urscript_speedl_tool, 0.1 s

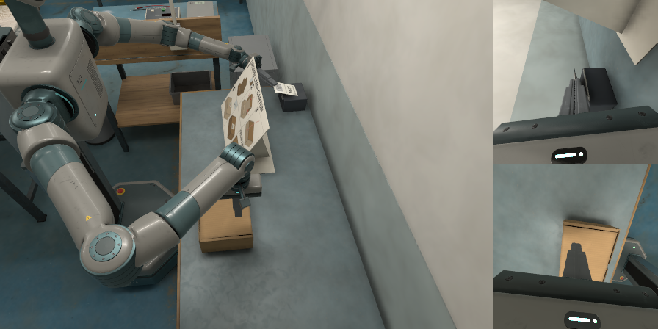R -21 867 477, 0 100 0, -100 0 -9, 0. L 131 943 1187, 69 13 -71, -21 98 -2, 0. Base. Camera 1050, 0 80 61, 100 -1 0

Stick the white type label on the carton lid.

speedl(in_tool([0.000, 0.000, 0.000, 0.00, 0.00, 0.00]), a=5) # right
rq_move(255) # right
speedl(in_tool([-0.002, -0.007, 0.008, 0.00, 0.00, 0.00]), a=5) # left
rq_move(255) # left
set_base([0.000, 0.000, 0.00])
